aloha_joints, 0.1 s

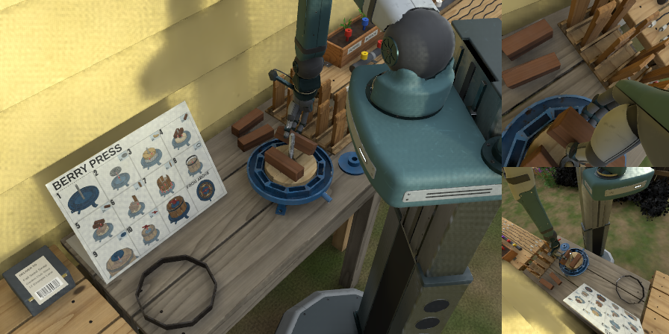R joints 75 74 104 -1 54, 194 -368 129, 39 42 -82, -49 -65 -57, 30, tips 15 24 124, 21 68 125, 4 69 126. Torso joints 986. Base. Camera 401 710 1153, -6 -68 -73, -100 9 -1
[1.314, 1.295, 1.817, -0.026, 0.937, 0.31, 0.015, 0.024, 0.124, 0.021, 0.068, 0.125, 0.004, 0.069, 0.126, 0.986, 0.000, 0.000, 0.000]

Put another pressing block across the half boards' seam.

[1.353, 1.305, 1.829, 0.004, 1.027, 0.16, 0.017, 0.044, 0.119, 0.020, 0.056, 0.122, 0.004, 0.061, 0.123, 0.986, 0.000, 0.000, 0.000]
